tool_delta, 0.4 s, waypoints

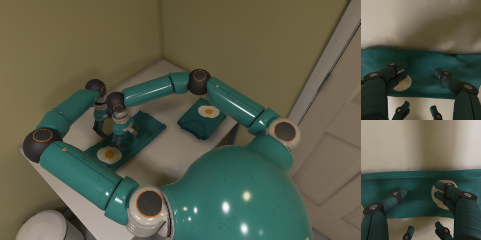R -218 788 572, 0 100 0, -64 0 -77, 55, tips 0 -37 146, 12 35 147, -12 36 147. L -309 788 643, 0 100 0, 63 0 78, 55, tips 0 37 146, 12 -36 146, -12 -35 147. Base. Camera 1646, 0 75 66, 100 -1 0

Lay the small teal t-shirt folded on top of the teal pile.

R503499557500500500501t500501500i500500500m500500500 L499500557500500500501t500500500i500500500m500500500
